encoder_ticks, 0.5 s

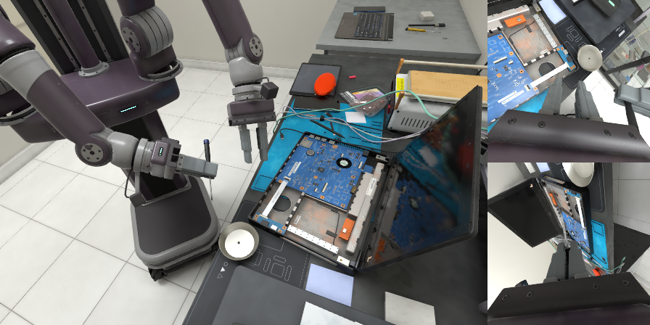R joints -35 15 69 66 132 41 137, 436 210 887, 33 84 -44, -51 -23 -83, 9. L joints 34 4 49 102 89 29 59, 442 315 886, 57 -20 -80, -12 -98 15, 26. Torso joints 647. Camera 811 177 1291, -66 19 -73, 38 92 -10
1649,2223,2835,2796,3545,2517,3606,9,2431,2093,2606,3208,3066,2375,2720,26,647

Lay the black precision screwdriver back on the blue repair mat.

1527,2424,2716,2617,3505,2475,3571,0,2627,2106,2440,3327,2813,2442,2930,26,647
